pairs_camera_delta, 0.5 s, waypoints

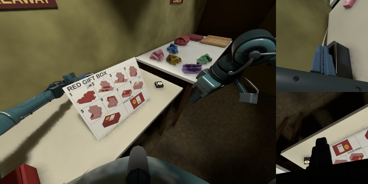R 212 28 385, -17 60 78, -87 29 -41, 0. L -372 -105 700, 29 -49 82, 27 87 42, 0. Base. Head 0 42. Camera 527, 0 -74 -67

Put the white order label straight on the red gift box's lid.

R: position x=+0 y=+0 z=+0 grip=+1 | L: position x=+10 y=-40 z=-98 rotation rx=-7.8 ry=+6.1 rz=+2.9 | base forward=+0 left=+0 turn_left=+0.0
